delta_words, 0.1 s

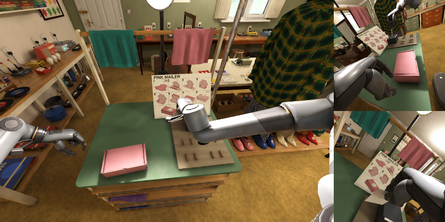R 64 433 456, -5 93 37, -3 -37 93, 0, tips 16 39 123, 24 49 124, 6 53 124, -13 47 120. L -396 507 288, 23 96 -15, -74 8 -67, 14, tips 17 -25 124, 25 -67 125, 6 -44 75, -13 -40 67. Base. Head -6 43. Camera 1454, 0 68 73, 100 0 0

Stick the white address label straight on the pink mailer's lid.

R left 40 down 4 near 33 tipaway 3 cw 1 tipleft 1t503513495i499492497m500495497r500500500 L right 43 down 17 away 21 tipnear 3 cw 8 tipleft 1 open 1t500500500i500500499m500500500r500500500 B500500500 E501500
